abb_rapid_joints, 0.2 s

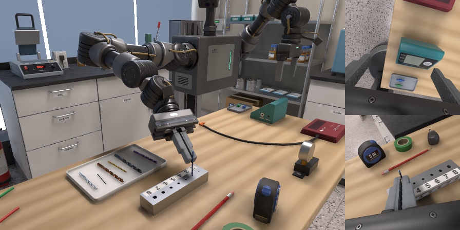R joints 26 100 -38 109 -22 -23 111, 532 -658 917, 83 -25 -50, -28 -96 1, 3. L joints 139 -13 -120 80 -55 53 -172, 482 -65 1018, 0 0 -100, 0 -100 0, 110. Torso joints 579. Camera 850 -1012 1192, -68 65 -35, 69 73 1
T_ROB_R: MoveAbsJ [26.5,100.2,-38.2,108.7,-22.2,-23.2,110.5], vmax, fine, tool0;
T_ROB_R: g_MoveTo 2.6;
T_ROB_L: MoveAbsJ [138.8,-13.1,-119.8,80.1,-54.9,53.4,-172.4], vmax, fine, tool0;
T_ROB_L: g_MoveTo 110.0;
Set_torso [579.1];

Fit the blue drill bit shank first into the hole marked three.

T_ROB_R: MoveAbsJ [26.4,100.1,-38.4,108.6,-21.9,-23.3,110.4], vmax, fine, tool0;
T_ROB_R: g_MoveTo 5.6;
